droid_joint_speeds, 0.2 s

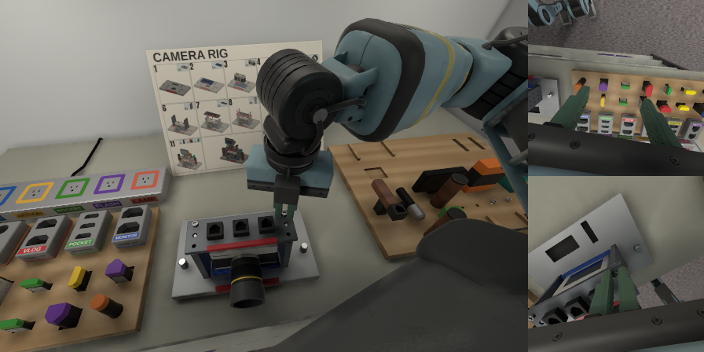R joints 130 45 -88 130 -79 93 120, 381 -166 146, 0 0 -100, -58 -81 1, 8. L joints 155 62 -93 125 -60 103 -139, 367 271 270, 0 0 -100, 42 91 0, 70. Torso joints 362. Base. Head -27 47. Camera 201 -36 464, 61 -31 -73, -45 -89 0

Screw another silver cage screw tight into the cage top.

[0.00, 0.00, 0.00, 0.00, 0.00, 0.00, 0.05, 1.00, 0.00, 0.00, 0.00, 0.00, 0.00, 0.00, 0.00, 0.37, 0.000, 0.000, 0.000, 0.00, 0.00, 0.00]
